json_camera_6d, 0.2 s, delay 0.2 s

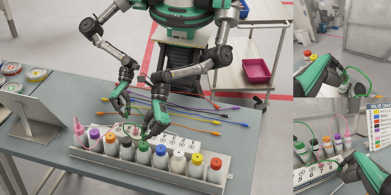R -91 68 1460, 35 94 7, -86 35 -38, 2, tips 20 35 125, 20 58 126, 7 45 63, -10 43 56, -22 42 51. L -6 137 1233, -52 81 26, -49 -54 68, 2, tips 15 -34 124, 16 -57 125, 7 -45 63, -10 -43 56, -22 -42 51. Base. Camera 1072, -3 -77 -64
{"right": {"position": [-0.091, 0.068, 1.460], "rotation": [0.382, -0.068, -0.922, -0.857, 0.347, -0.380], "gripper": 0.002, "thumb": [0.020, 0.035, 0.125], "index": [0.020, 0.058, 0.126], "middle": [0.007, 0.045, 0.063], "ring": [-0.010, 0.043, 0.056], "little": [-0.022, 0.042, 0.051]}, "left": {"position": [-0.006, 0.137, 1.233], "rotation": [-0.693, -0.231, -0.683, -0.495, -0.536, 0.684], "gripper": 0.002, "thumb": [0.015, -0.034, 0.124], "index": [0.016, -0.057, 0.125], "middle": [0.007, -0.045, 0.063], "ring": [-0.010, -0.043, 0.056], "little": [-0.022, -0.042, 0.051]}, "base": [0.000, 0.000, 0.000]}

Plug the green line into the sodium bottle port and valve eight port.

{"right": {"position": [-0.091, 0.068, 1.460], "rotation": [0.371, -0.083, -0.925, -0.860, 0.345, -0.376], "gripper": 0.000, "thumb": [0.023, 0.054, 0.117], "index": [0.020, 0.038, 0.117], "middle": [0.007, 0.045, 0.063], "ring": [-0.010, 0.043, 0.056], "little": [-0.022, 0.042, 0.051]}, "left": {"position": [-0.007, 0.141, 1.233], "rotation": [-0.680, -0.243, -0.692, -0.499, -0.538, 0.679], "gripper": 0.000, "thumb": [0.017, -0.042, 0.122], "index": [0.017, -0.049, 0.122], "middle": [0.007, -0.045, 0.062], "ring": [-0.011, -0.043, 0.056], "little": [-0.022, -0.042, 0.051]}, "base": [0.000, 0.000, 0.000]}
